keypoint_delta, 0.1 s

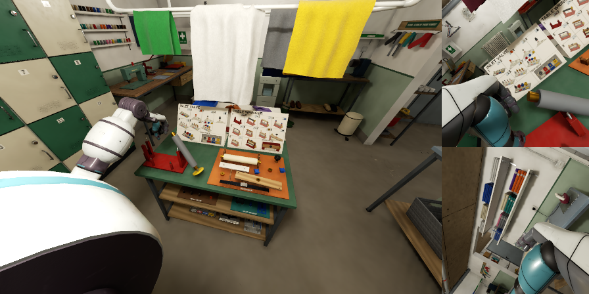R 647 338 -165, 24 -15 96, 97 -3 -25, 119, tips 21 -14 152, 30 130 154, 6 130 155. L -358 497 739, -8 100 5, -28 3 -96, 40, tips 21 -28 153, 30 -88 155, 6 -88 154. Base. Head 37 39. Camera 749, 0 63 78, 100 0 0

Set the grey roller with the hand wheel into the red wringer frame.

R500500500t500500500 L539458482461497502481492534t500511500i500490500m500490500 B500500500 E499500
